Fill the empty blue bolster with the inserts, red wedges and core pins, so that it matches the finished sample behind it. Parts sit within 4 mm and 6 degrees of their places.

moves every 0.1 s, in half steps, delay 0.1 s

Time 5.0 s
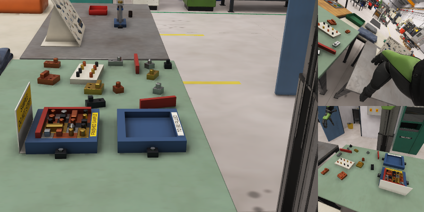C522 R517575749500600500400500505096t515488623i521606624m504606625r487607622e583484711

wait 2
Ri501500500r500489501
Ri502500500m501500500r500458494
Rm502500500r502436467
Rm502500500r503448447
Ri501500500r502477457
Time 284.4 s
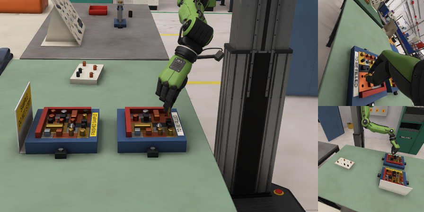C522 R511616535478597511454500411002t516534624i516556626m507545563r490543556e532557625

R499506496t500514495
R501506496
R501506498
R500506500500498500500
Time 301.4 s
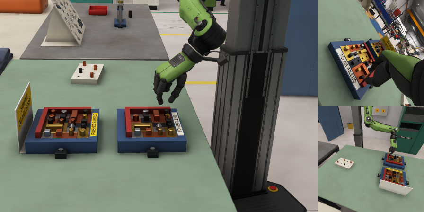C522 R510614542485596522413497451008t516530624i516563625m507544571r490540564e529551617

Rm500500502
R500500500m500500502
hold
Rm500500501
B502500495
B505500485
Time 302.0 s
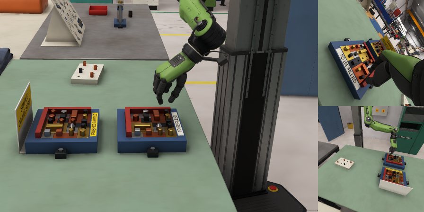C522 R510614542485596522413497451008t515531624i515563625m506543574r490541566e529551617

B508500472
R498500499 B511500461
B515499452
R499502502 B518499443
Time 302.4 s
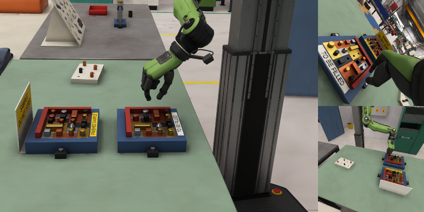C522 R499614549487596523409497459008t515531624i515563625m506543574r490541566e526551620

B520499437
B521499432
B522498427
R499500502500502500500 B523498423
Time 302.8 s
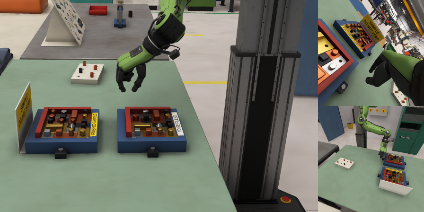C522 R480614565491596525402497478008t515531624i515563625m506543574r490541566e520551630

B524498423
B524498424
B523498427
R500498500 B521498431
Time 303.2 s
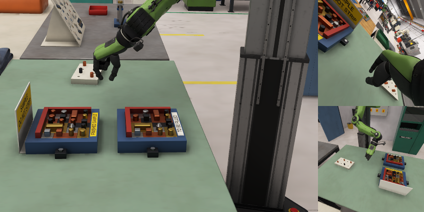C522 R460615590498596526400497503008t515531624i515563625m506543574r490541566e515551643

B520499437
B518499443
B515499450
R501498498 B512499460
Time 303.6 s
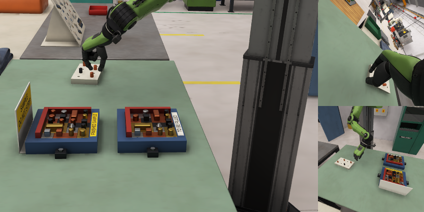C522 R450614612503596526402497522008t515531624i515563625m506543574r490541566e513551654

B509499471
R503498499500498500500 B505499482
hold
hold
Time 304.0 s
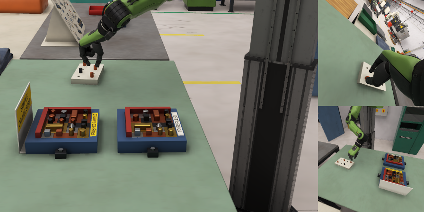C522 R447614621505596526404497528008t515531624i515563625m506543574r490541566e513551660

R500498500
hold
hold
hold
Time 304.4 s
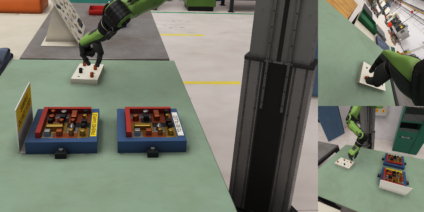C522 R447614621505596526404497528008t515531624i515563625m506543574r490541566e513551660

R495502515502514501500t500492500i500508500 B500500500
R491504531501528503500
R490514535501530503500
R490524533502526501500
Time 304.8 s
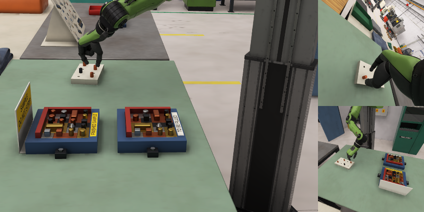C522 R446615625507596526409496541018t515524624i515570625m506543574r490541566e512551658

R493524521500518500500
R497516509498508499500
R501508504
R501502503500500500500
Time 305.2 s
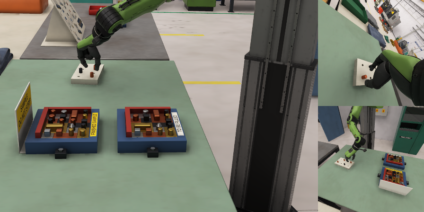C522 R444620629511596524414497551019t515523624i515571625m506543574r490541566e512551655

hold
hold
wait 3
R502508501498502499500t500505500i500495500
R502518501498504499500
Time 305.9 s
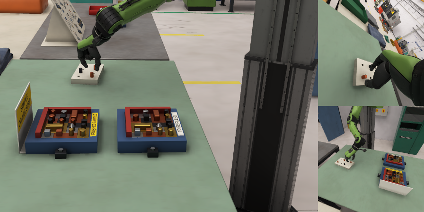C522 R444620629510596525414496550019t515523624i515571625m506543574r490541566e512551655

R502524501497502497500t500505500i500495500
R500522500497498497500t500504500i500495500
R500514500t500504500i500495500
R500508500498498499500t500504500i500495500
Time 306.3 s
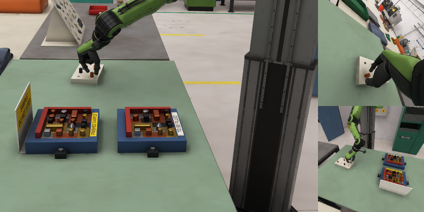C522 R445625629512597523414499551011t515528624i515565626m506543574r490541566e513552653

R500504500t499504500i500494500
Rt500504500i501494500
Rt500504500i501494500
Rt500502500i500499500
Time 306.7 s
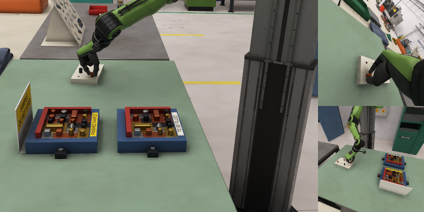C522 R445626629512597522414499551003t515533624i516559626m506543574r490541566e513552653

Rt501505499i501494498m500500499
Rt501510497i502489496m500500497r500500497
Rt502514495i503485494
Rt501514495m500500497r500500497
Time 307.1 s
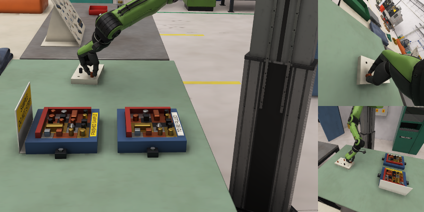C522 R445626630512597522414499551001t515534624i516557626m506543572r490541564e513552653

Rt501514495i502485494m500500497r500500497
Rm500500497
Rm500500497r500500497
hold
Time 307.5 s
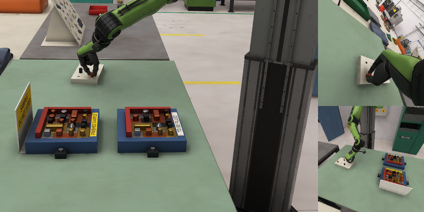C522 R445626630512597522414499551000t515535624i517556625m506543569r490541561e513552653

R500496500t503514496m500500497r500501497
R501478498503500503500
R503456497505498504500t503515495m500500497r500501498
R506442489508494503500
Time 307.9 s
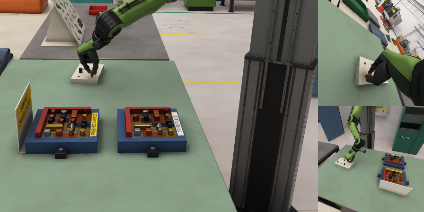C522 R444622629511597523414498550001t515534624i517556625m507544566r490542557e513552654

R508440477506490500500m500501498r500501499
R509456452501478496500
R511478429496468492500
R514494416493462489500
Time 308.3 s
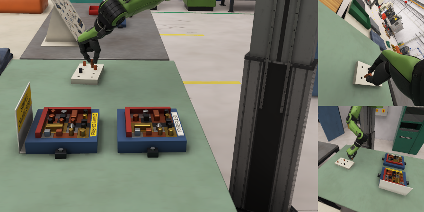C522 R446612622508596527408497539001t515535624i517556625m507545564r490543556e512550657

R516500414493460489500
R521502414493458489500
R524500415493458491500
R528500417494460494500
